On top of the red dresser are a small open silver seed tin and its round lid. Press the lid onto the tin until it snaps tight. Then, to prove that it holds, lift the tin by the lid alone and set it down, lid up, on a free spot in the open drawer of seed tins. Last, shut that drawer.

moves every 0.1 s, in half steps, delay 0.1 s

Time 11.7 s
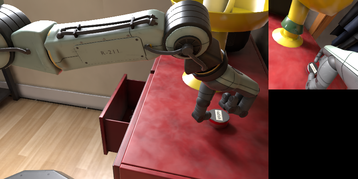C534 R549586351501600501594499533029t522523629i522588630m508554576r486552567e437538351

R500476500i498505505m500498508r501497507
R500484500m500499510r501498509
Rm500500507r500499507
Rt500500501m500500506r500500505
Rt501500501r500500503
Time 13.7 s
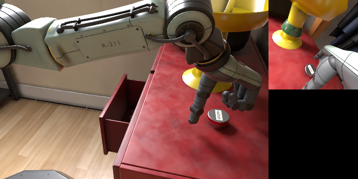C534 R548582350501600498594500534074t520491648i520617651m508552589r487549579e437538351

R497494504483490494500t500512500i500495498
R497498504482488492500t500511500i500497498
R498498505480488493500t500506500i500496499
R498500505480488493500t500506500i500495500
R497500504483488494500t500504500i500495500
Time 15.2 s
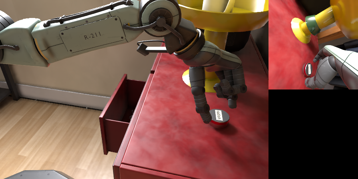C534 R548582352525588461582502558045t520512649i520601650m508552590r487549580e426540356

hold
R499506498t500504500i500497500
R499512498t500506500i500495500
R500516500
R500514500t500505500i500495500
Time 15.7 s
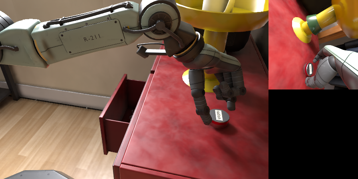C534 R548584351525589461582502558038t520517649i520596650m508552590r487549580e426540356

R500510500t500504500i500495500
R500508500t500504500i500495500
Rt500503500i500495500
Rt500503500i500495500
Rt500503500i500495500
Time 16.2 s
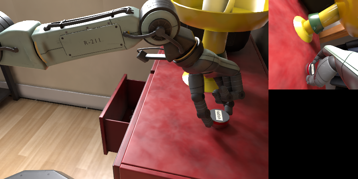C534 R548586351525588461582502558031t520521649i520590650m508552590r487549580e426540356

Rt500504500i500499500
Rt500502500i500497500r500500499
Rt500506499i500493499m500500497r500500497
Rt500509499i501489498m500500496r500500496
hold
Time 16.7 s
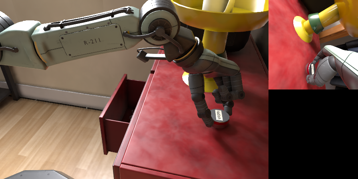C534 R548586351525588461582502558028t520523649i519588650m508552587r487549577e426540356

Rt500511498i501489498m500500496r500500497
Rm500500496r500500497
Rt501511498m500500496r500500497
Rm500500496r500500497
Rm500500496r500501497
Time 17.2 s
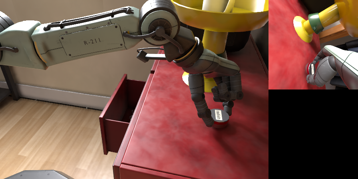C534 R548586351525588461582502558027t520523648i519587650m508552582r487549573e426540356

R500494500
R500488500m500501497r500501497
R498482501
R496474500m500501498r500501497
R494466501
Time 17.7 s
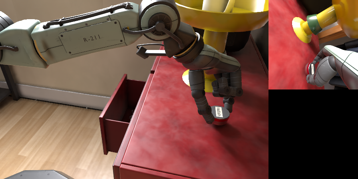C534 R548582351525588461582502558028t520523648i519587650m508553577r487550569e426540356

R492466502
R490470503
R488474502
R492486502
hold
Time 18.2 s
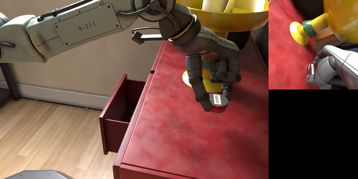C534 R545574352526588461582502558028t520523648i519587650m508553576r487551567e425541356

R500500500
hold
R497500499
R483498498500504500500
R466496496500510500500
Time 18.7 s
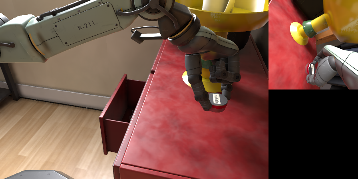C534 R545574352525588461582502557028t520523648i519587650m508553576r487551567e425541356

R445494501498514501500
R431492509499518503500
R421490524499524503500
R418490542499526503500
R421492556499526503500
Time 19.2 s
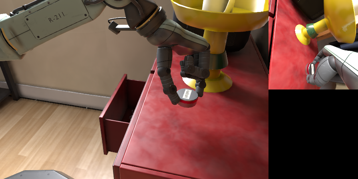C534 R527572355517589457591503542028t520523648i519587650m508553576r487551567e411542356

R429494565497524504500
R440498573497524504500
R448502575500524504500
R453504579500522504500
R456508585500522504500
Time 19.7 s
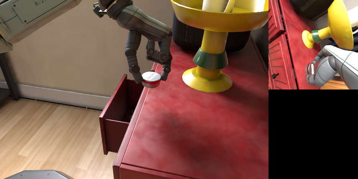C534 R509571374505588454598505521028t520523648i519587650m508553576r487551567e403542353

R459514590502524503500
R464518594502524503500
R466524595500526504500
R470528593501526506500
R472532594503526505500
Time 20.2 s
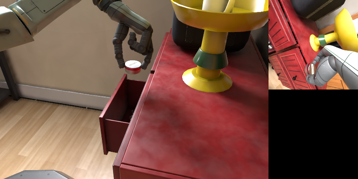C534 R497577401491588454600507495028t520524648i519587650m508553576r487551567e415541362

R477538593503528505500t500510499m500501499r500501500
R480542591502530503500
R483546588502532503500
R484548582503534505500
R487548574503536505500
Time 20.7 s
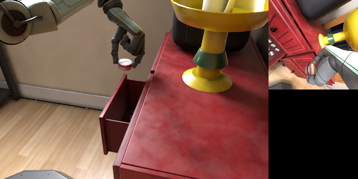C534 R490589425476588460594510466028t520523649i519587650m508554575r487552567e427537383

R490544563502534503500
R492540555502534503500
R493534548504534503500
R493528541504534503500
R492522534504536503500
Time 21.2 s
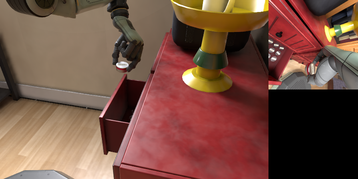C534 R487600440462588471577513438028t520523649i519587650m508554575r487552567e438527402

R492514530504536503500
R490506524503532501500
R490500519501528502500
R492498514501524502500
R493496508501518502500
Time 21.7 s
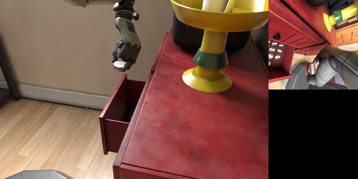C534 R484602447454587484557515419028t520523649i519587650m508554575r487552567e444519410

R494496506501514502500
R496496505501510502500
R497496504
hold
hold
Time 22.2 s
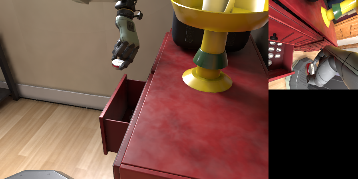C534 R483601448452587489549516414028t520523649i519587650m508554575r487552567e446517411

hold
R500502500
R500510500e499512498
R500522500e499526498
R500532500500502500500e499536498
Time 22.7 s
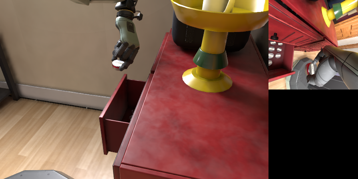C534 R483603448452587489549516414028t520523649i519587650m508554575r487552567e446518412

R500540500e499540498
R500548500e501540502
R500554500e502538503
R500550500e501540502
R500544500e499542498
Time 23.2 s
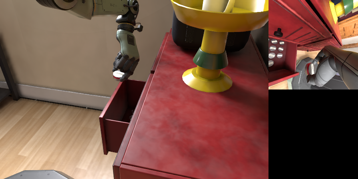C534 R483616448452587489548516414028t520523649i519587650m508554575r487552567e447528412

R500542500e499544498
R500540500e499544498
R500542500e499544498
R500542500e499544498
R500542500t499511498i502490499e499544498
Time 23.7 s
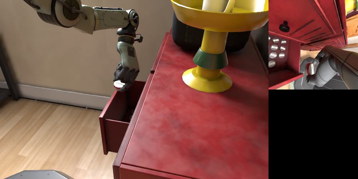C534 R483628448452587489548516414028t520523649i519587650m508554575r487552567e447540412

R500542500e499544498
R500544500e499544498
R500544500e499544498
R500542500e499544498
R500544500e499544498
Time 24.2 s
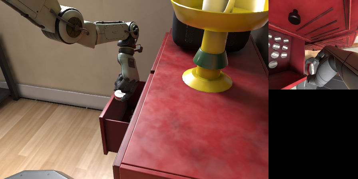C534 R483641448452587489548516414028t518524648i520588650m508554575r487552567e447555412

R500544500t502510499i501489498e499544498
R500542500e499544498
R500536500e497546495
R500526500e494544494
R500514500e497528495
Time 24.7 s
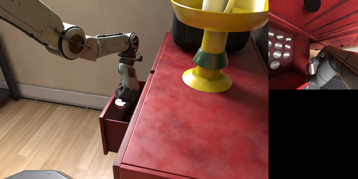C534 R483651448452587489548516414028t519524649i520588650m508554575r487552567e446567411

Re499508498
hold
hold
hold
R500502500
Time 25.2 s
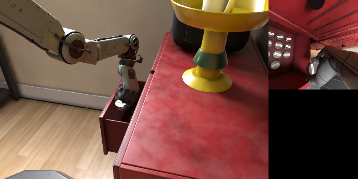C534 R483652448452587489548516414028t519524649i520588650m508554575r487552567e446568411

R500508500e500506500
R500518500e499518498
R500528500e499530498
R500538500e499538498
R500546500e501540502
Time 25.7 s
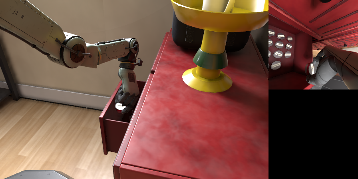C534 R483657448452587489548516414028t519524649i520588650m508554575r487552567e446572411

R500554500e502538503
R500552500e502538503
R500544500e500542500
R500540500e499544498
R500542500e499544498
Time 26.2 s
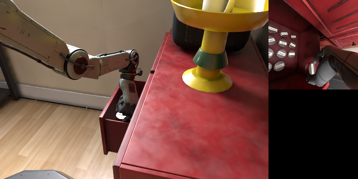C534 R483670448452587489548516414028t519524649i520588650m508554575r487552567e447583412

R500542500e499544498
R500542500e499544498
R500542500e499544498
R500546500e500544500
R500544500e499544498
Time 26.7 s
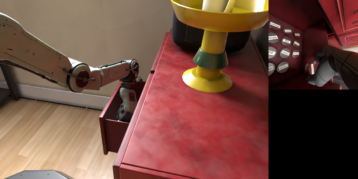C534 R483683448452587489548516414028t519524649i520588650m508554575r487552567e447597412

R500544500e499544498
R500544500e499544498
R500542500e499544498
R500540500e499544498
R500542500e499542498
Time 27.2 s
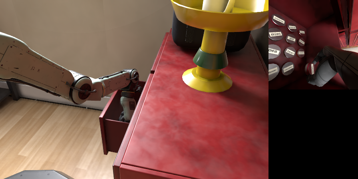C534 R483695448452587489548516414028t519524649i520588650m508554575r487552567e447609412

R500540500e499544498
R500532500e497548495
R500522500e496538493
R500510500t502511498
hold
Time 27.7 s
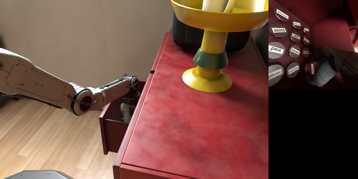C534 R483703448452587489548516414028t519524649i520588650m508554575r487552567e446619411

hold
hold
R499508503
R498516505
R500522504
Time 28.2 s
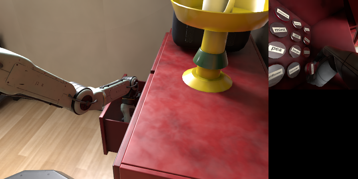C534 R483704449452587489548516414028t521524649i520588650m508554575r487552567e447618412

R499522503
R501518502
R500516500
R500512500
R500508500
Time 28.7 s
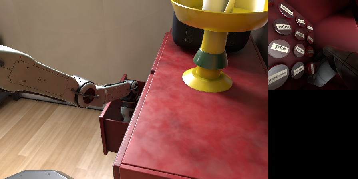C534 R482709449452587489548516414028t521524649i520588650m508554575r487552567e449614416

R500506500
R500506500
hold
hold
Rt500508499i501492499
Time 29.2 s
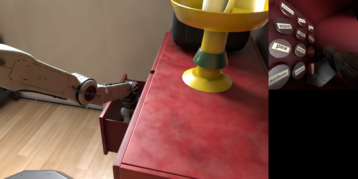C534 R482710449452587489548516414028t521524649i519587650m508554575r487552567e450612417

Rt500503500i500497500
Rt500499500i500501500
hold
Ri500501500
Rt500499500i500501500
